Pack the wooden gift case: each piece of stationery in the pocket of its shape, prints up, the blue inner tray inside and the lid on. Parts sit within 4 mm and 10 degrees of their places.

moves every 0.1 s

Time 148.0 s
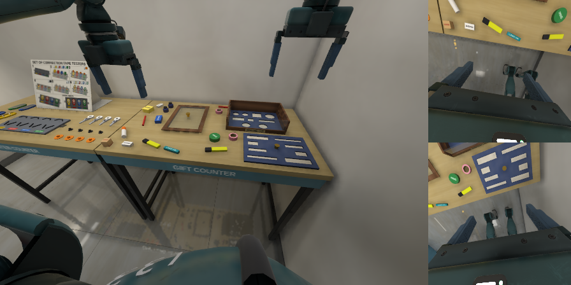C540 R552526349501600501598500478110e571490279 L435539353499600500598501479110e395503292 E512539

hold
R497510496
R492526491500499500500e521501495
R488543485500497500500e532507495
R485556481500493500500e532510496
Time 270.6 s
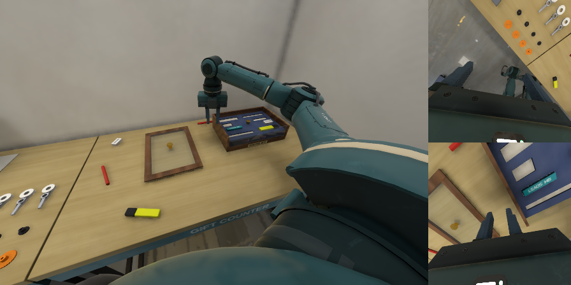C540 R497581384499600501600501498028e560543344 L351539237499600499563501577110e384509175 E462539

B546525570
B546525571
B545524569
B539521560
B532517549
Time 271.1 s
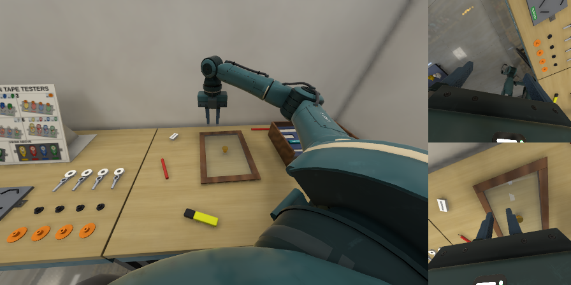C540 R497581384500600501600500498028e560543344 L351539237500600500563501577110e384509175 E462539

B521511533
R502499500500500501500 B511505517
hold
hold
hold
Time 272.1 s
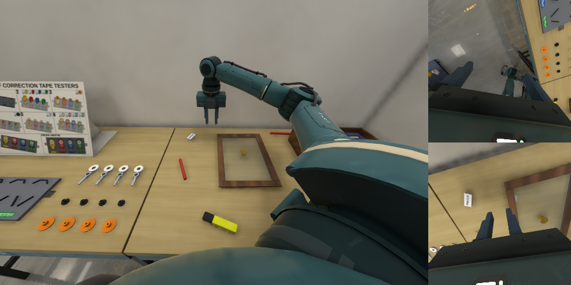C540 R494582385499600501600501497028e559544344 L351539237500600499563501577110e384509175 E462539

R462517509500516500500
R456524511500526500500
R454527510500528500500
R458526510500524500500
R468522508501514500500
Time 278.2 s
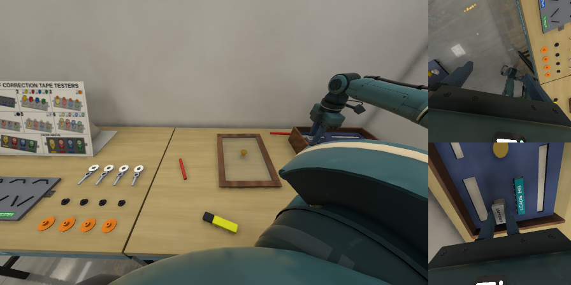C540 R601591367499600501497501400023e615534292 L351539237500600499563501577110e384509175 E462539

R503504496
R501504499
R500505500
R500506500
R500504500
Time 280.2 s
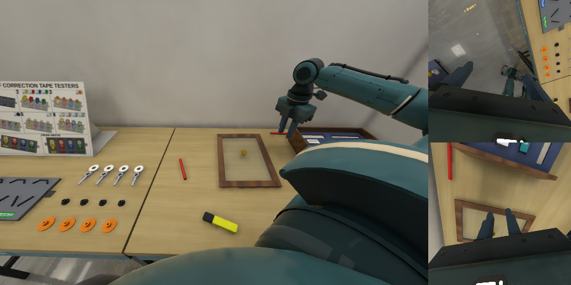C540 R561580359501600502550501414026e612535300 L351539237500600499563501577110e384509175 E462539

R432511488500464501500
R432513489499464501500
R433513489499465501500
R432513488500464501500
R432513488500464501500
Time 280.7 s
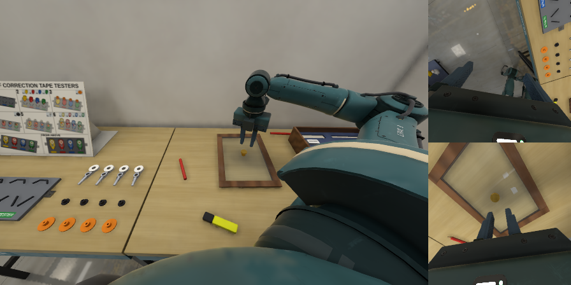C540 R525586352499600502593501463026e598541322 L351539237500600499563501577110e384509175 E462539

R432513488500464500500
R433513489500465500500e446515538
R433513489500466500500e443511533
R433513489500468501500
R433514488500474501500
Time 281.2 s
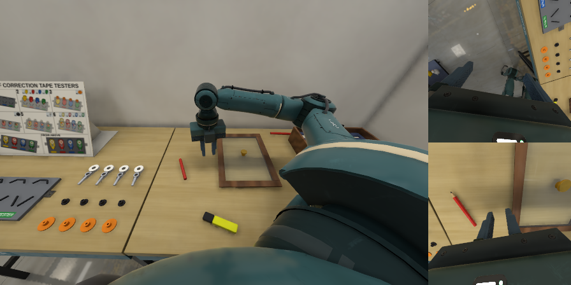C540 R490593346499600501597501523026e569548341 L351539237500600499563501577110e384509175 E462539

R436514489500483501500
R444512491500491501500
R458511493500496500500
R475508496
R490504499
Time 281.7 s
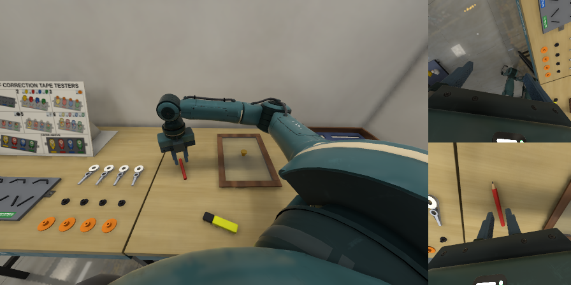C540 R468599342500600501593500536026e543553345 L351539237500600499563501577110e384509175 E462539

hold
hold
hold
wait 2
R501500500
hold
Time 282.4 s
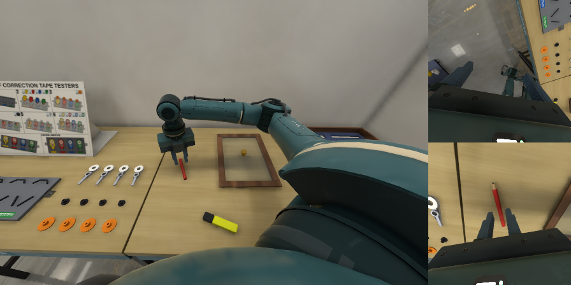C540 R468599342499600501594501535026e543554345 L351539237500600499563501577110e384509175 E462539

hold
hold
R499510501
R499519501500501500500
R500520500
R500514500
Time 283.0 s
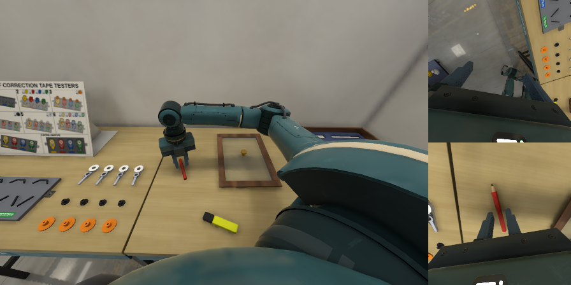C540 R468604342499600501594501534026e544556344 L351539237500600499563501577110e384509175 E462539

R500508500
R500504500500500500481
hold
hold
hold
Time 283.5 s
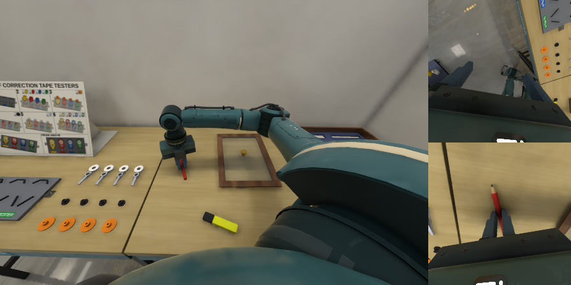C540 R468607342499600501594501534011e544557344 L351539237500600499563501577110e384509175 E462539

hold
hold
R502499500
R512492500
R524485500500501500500
R542483500500505500500e542488497
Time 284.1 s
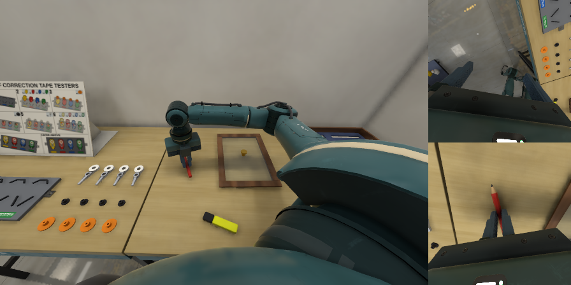C540 R475603342499600501594501533011e549556344 L351539237500600499563501577110e384509175 E462539

R557484500500511500500e556484492
R564484500500519500500
R565485500499525500500
R565486500499530500500
R566487500499532499500
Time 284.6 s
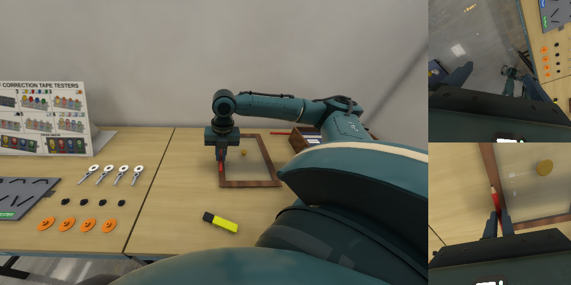C540 R508595343498600502600502492011e581547335 L351539237500600499563501577110e384509175 E462539

R565487499499533499500
R565486499499533499500
R565486500500534500500
R564487500500533500500
R565487500500533500500e534483441
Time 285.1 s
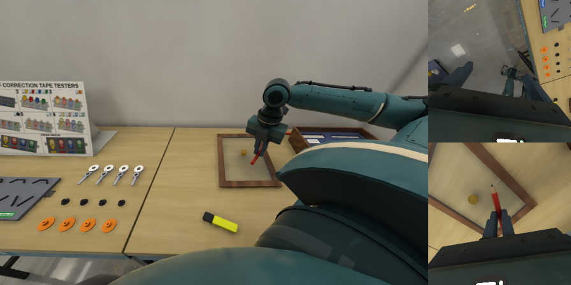C540 R542588343499600502578502437011e607536309 L351539237500600499563501577110e384509175 E462539

R565486500499533499500
R565487500499534499500
R565488500500533499500
R565489500500532500500
R565490500500532500500e506495459
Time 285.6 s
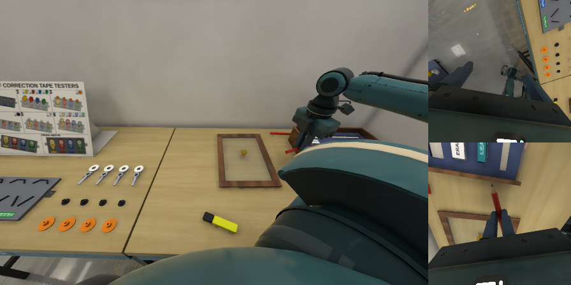C540 R577582343499600501528501404011e617530281 L351539237500600499563501577110e384509175 E462539

R565495500500528499500e503498468
R565500500500523499500
R559510500500515499500
R551520500500509499500
R532525501
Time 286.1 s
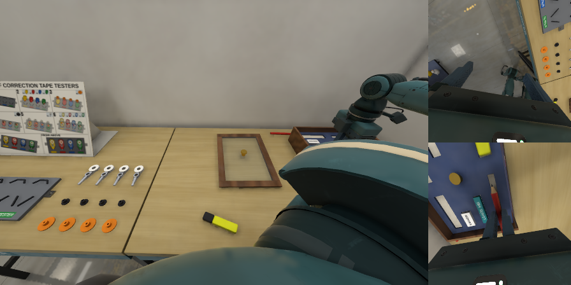C540 R607586343500600501496501400011e618529268 L351539237500600499563501577110e384509175 E462539

R514523501
R503514501
R501505500500500500500
R500500500
hold
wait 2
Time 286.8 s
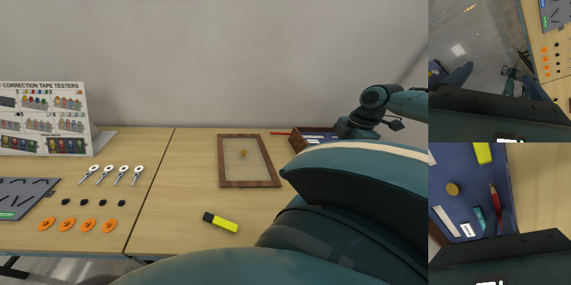C540 R609591343500600501497501400011e618530268 L351539237500600499563501577110e384509175 E462539

R500502501
R500505501
R500506501
R500505500
R500504500
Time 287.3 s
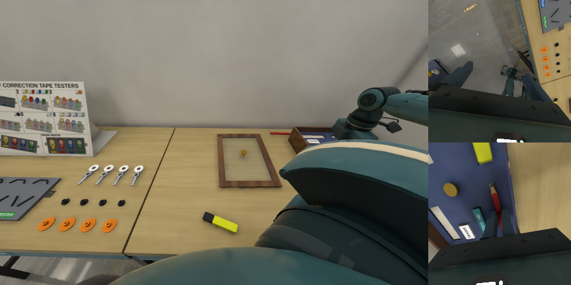C540 R609593344500600501497501400011e618530268 L351539237500600499563501577110e384509175 E462539

R500504500
hold
hold
hold
R500500500499500500510
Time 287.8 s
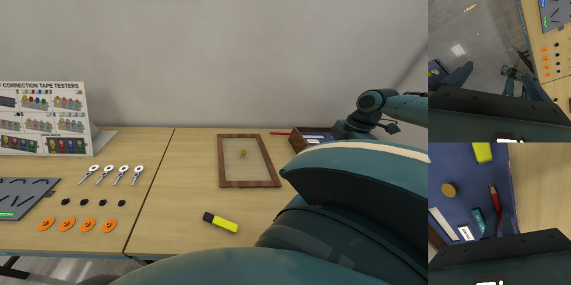C540 R609594344500600501497501400011e618530269 L351539237500600499563501577110e384509175 E462539

R500500500499500500506
hold
hold
R501491500500498500500e500501499
R502476501500495500500e500500498
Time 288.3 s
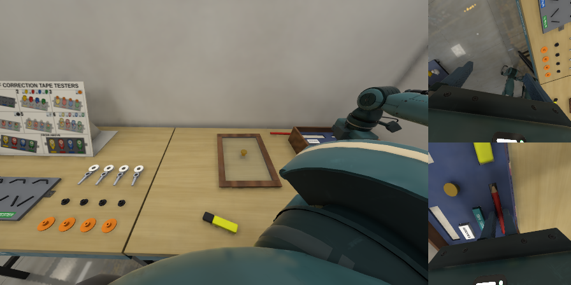C540 R609592344500600500499500400017e618530269 L351539237500600499563501577110e384509175 E462539

R511471508501484500500
R526477518501467500500
R534486523500463500500
R531491522500474500500
R521495515500487500500
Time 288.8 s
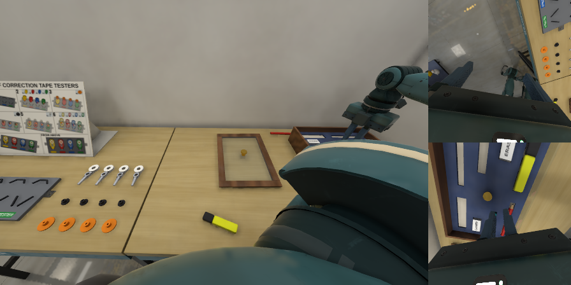C540 R622582353499600501543501410017e618530276 L351539237500600499563501577110e384509175 E462539

R510498507
R503500502500499499500
hold
hold
B498498501
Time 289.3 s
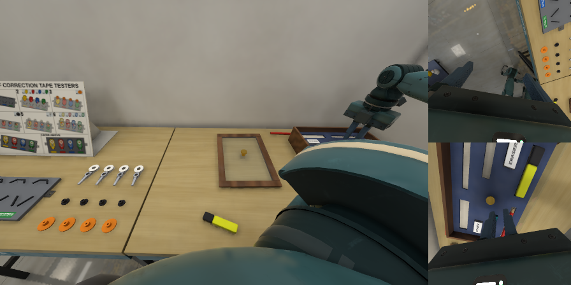C540 R623582354500600501545501411017e618530278 L351539237500600499563501577110e384509175 E462539

B493494504
B487489509
B480482515
B474476520
B468471523
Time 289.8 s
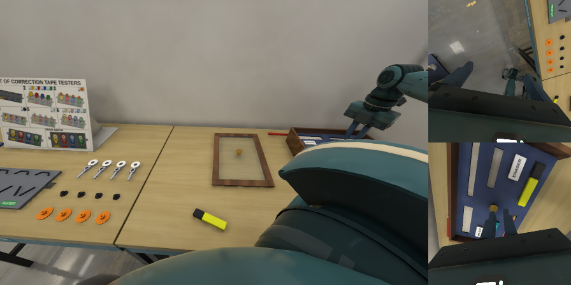C540 R623582354500600501545501411017e616530277 L351539237500600499563501577110e382509176 E462539

B465468525
B462465528
R500500500 B460463530
B459462531
B459462530
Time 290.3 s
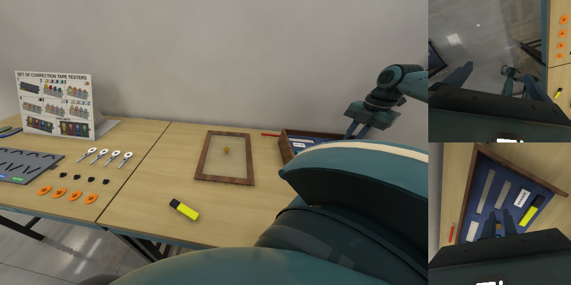C540 R623582354500600501545501411017e615530277 L351539237500600500563501577110e381509177 E462539

B461464529
B465467526
B469471523
B474476520
B479482516
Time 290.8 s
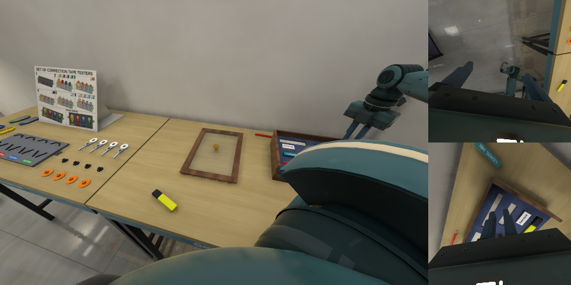C540 R623582354500600501545501411017e616530277 L351539237499600500563501577110e382509176 E462539

B486487511
B492493505
hold
hold
hold
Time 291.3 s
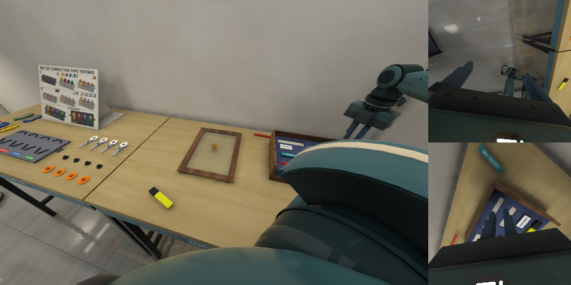C540 R623582354500600501545501411017e618530278 L351539237500600499563501577110e384509175 E462539

hold
hold
hold
R502500501
R513498506500498500500
R526497512500493500513
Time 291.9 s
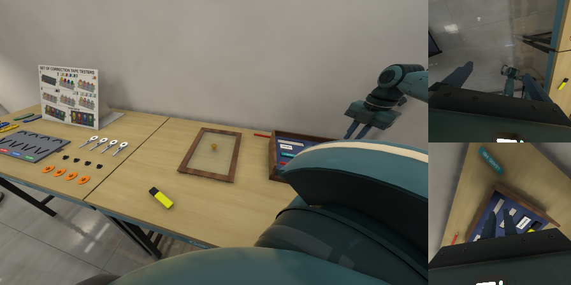C540 R625582355500600501546501411017e618530279 L351539237500600499563501577110e384509175 E462539

R540501519500479500500
R547509523500466500500
R544525521500462500500
R533538515500466499500
R520538509501478499500
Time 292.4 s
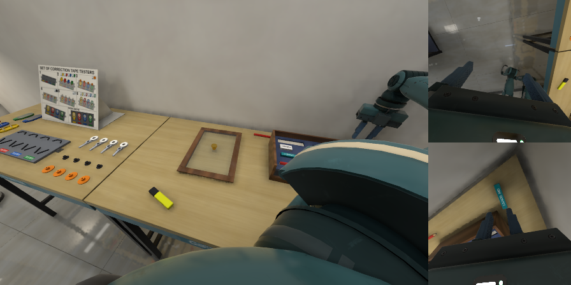C540 R646591364499600500584501446030e614535296 L351539237500600499563501577110e384509175 E462539

R509530504
R503518501
R500506501500500499500
hold
R500500500
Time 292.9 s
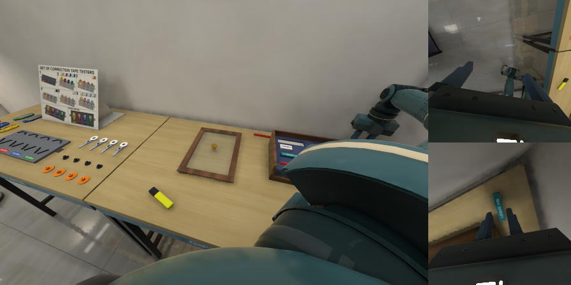C540 R648599366500600501588501452030e613537299 L351539237500600499563501577110e384509175 E462539

R501501500
R500509499
R500518499
R500519499
R500513500
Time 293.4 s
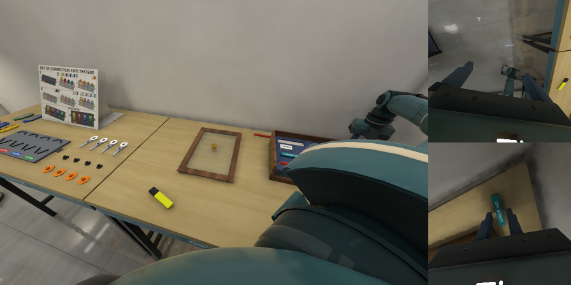C540 R648604365500600501588500452030e613539299 L351539237500600499563501577110e384509175 E462539

R500507500
R500504500500500500479
hold
hold
hold
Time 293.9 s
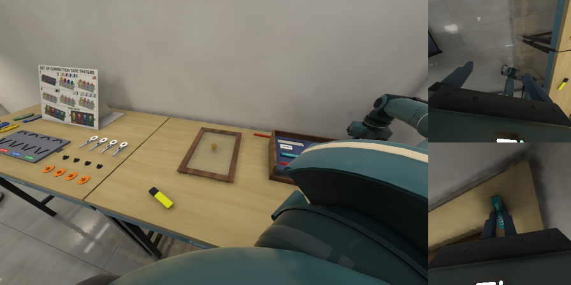C540 R648607365500600501588500452015e613539299 L351539237500600499563501577110e384509175 E462539

hold
hold
R500499500
R500487500500501500500
R500472500500503500500
R498456499500514500500
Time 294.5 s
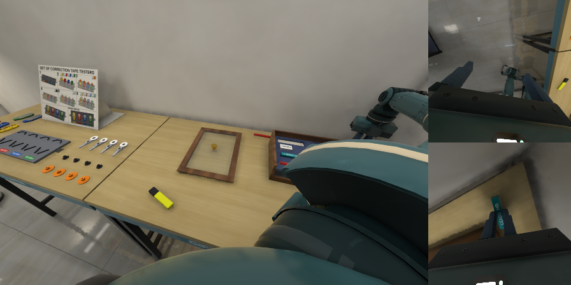C540 R648599365500600501586500449015e613538298 L351539237500600499563501577110e384509175 E462539

R496446497500527500500
R490448494500535500500
R483457490500539501500
R471473483500541501500
R459488476500543501500
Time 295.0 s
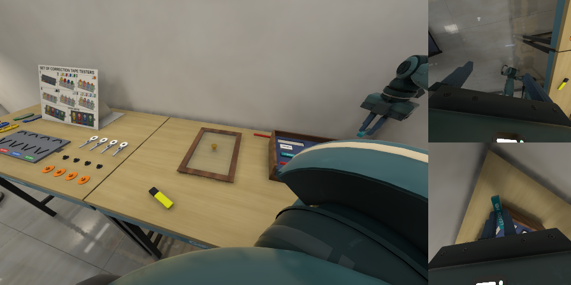C540 R639577359501600501536501407015e615530289 L351539237500600499563501577110e384509175 E462539

R452499471500544501500
R449505470500545501500e506500462
R453516473499537501500e503501468
R460527477499526501500e502503475
R474531484499514501500
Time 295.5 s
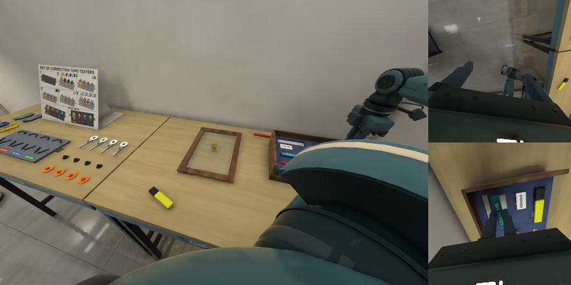C540 R616585346501600501474501404015e618529271 L351539237500600499563501577110e384509175 E462539

R487527492
R496516498500501501500
R499506500
hold
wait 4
R499500500
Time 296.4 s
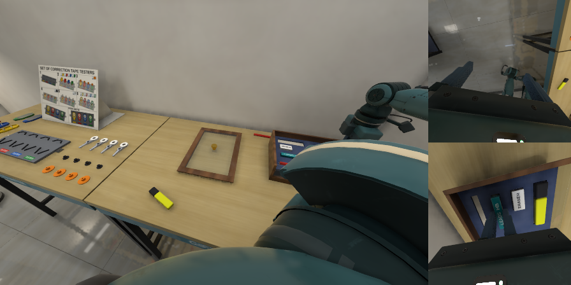C540 R614590345500600501472501404015e618531269 L351539237500600499563501577110e384509175 E462539

hold
hold
hold
R500504500
R500508501
R499509501
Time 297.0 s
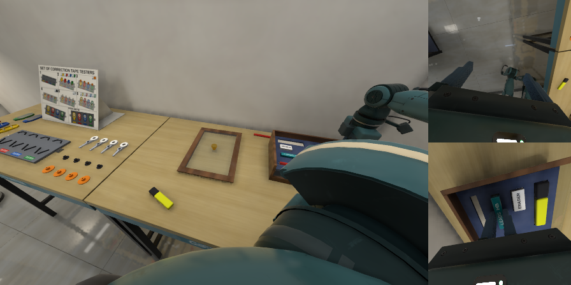C540 R614592345500600501472501404015e618531269 L351539237500600499563501577110e384509175 E462539

R500508501
R500505500
hold
hold
R500500500500500500510
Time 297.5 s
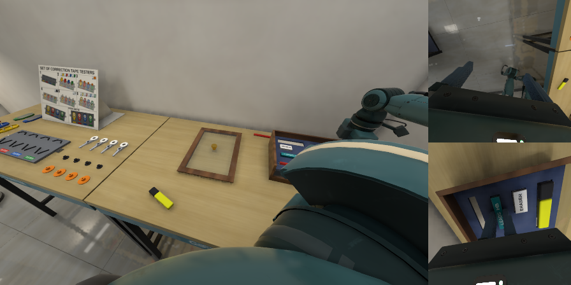C540 R614594345500600501472501404015e618531270 L351539237500600499563501577110e384509175 E462539

R500500500500500500506
hold
hold
R498492500
R495477500
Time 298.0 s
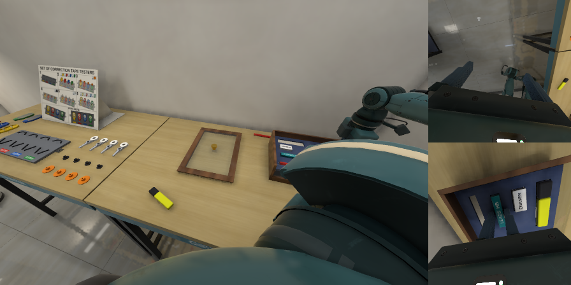C540 R613592345500600501472501404021e618531269 L351539237500600499563501577110e384509175 E462539

R481466500500496500500
R460465501499491500500e499495507
R444473502499483500500e499498515
R435485501500474500500e499502520
R432495499500467500500e498504526
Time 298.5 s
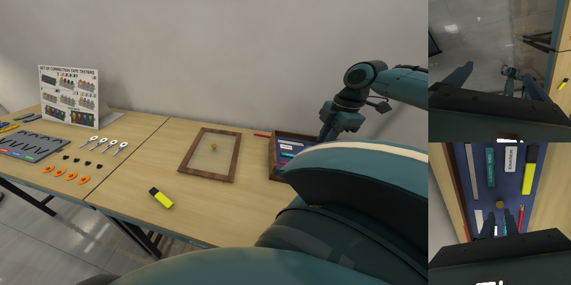C540 R589578345501600501501501400021e618529274 L351539237500600499563501577110e384509175 E462539

R431502497500461500500e497507531
R430506496500458501516e495508536
R431508495500458501500e491507542
R432509493499458501500e487510548
R432511491499458500500e482513553
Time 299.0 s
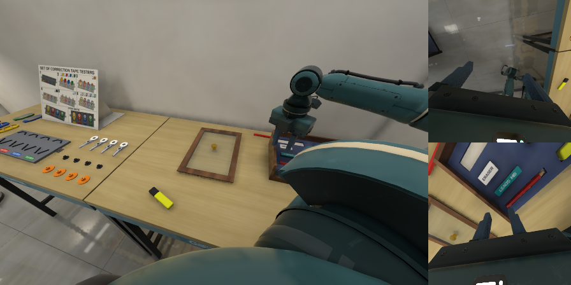C540 R552582342500600501569501428037e614533295 L351539237500600499563501577110e384509175 E462539

R432511489500457500500
R433510488500458501500
R434510486500458501500
R434511484499458501500
R434510483500458501500
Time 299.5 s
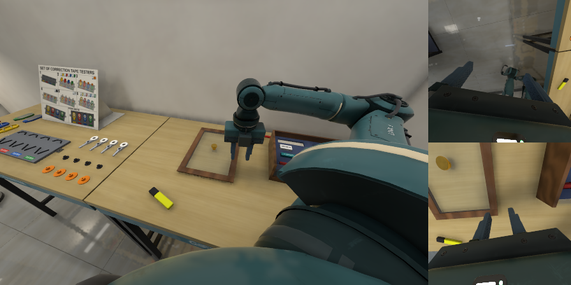C540 R517587335500600501600500497037e595542325 L351539237500600499563501577110e384509175 E462539

R434510481500458501500
R434510479500458500500e429519539
R435510478500459500500e427516530
R436510476500462501500e426513521
R437511474499467501500e427511513
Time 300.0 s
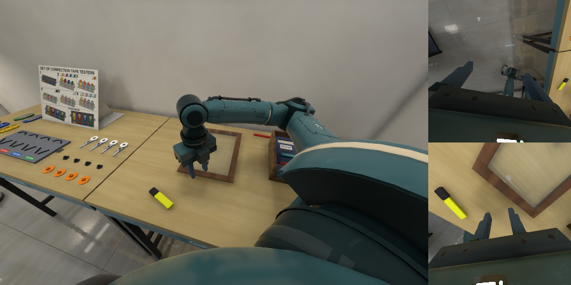C540 R483592323499600501576500565037e558552343 L351539237500600499563501577110e384509175 E462539

R438511473500474501500
R440511473500483501500
R448511476500491501500
R462509482
R478507489
